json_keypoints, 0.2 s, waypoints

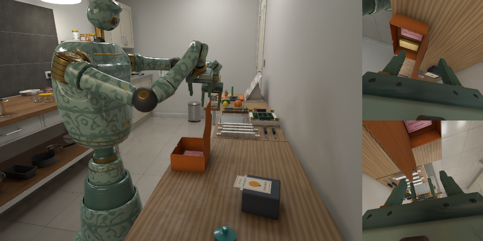R 509 36 323, -2 48 -88, -100 6 5, 73. L 543 179 239, -3 -48 -88, 100 6 -7, 73. Base. Camera 651 -992 500, -22 94 -28, 98 22 -3
{"right": {"points": [510.7, -21.1, 429.0, 555.1, 33.3, 321.1, 462.2, 38.9, 325.9]}, "left": {"points": [547.3, 237.2, 344.0, 589.8, 182.3, 235.7, 497.1, 176.5, 242.2]}, "base": [0.0, 0.0, 0.000]}

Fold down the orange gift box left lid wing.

{"right": {"points": [528.0, 7.2, 413.8, 573.6, 67.0, 309.4, 480.4, 68.5, 311.2]}, "left": {"points": [556.0, 224.9, 321.6, 598.6, 164.8, 216.0, 505.5, 164.4, 219.8]}, "base": [0.1, 0.0, 0.000]}
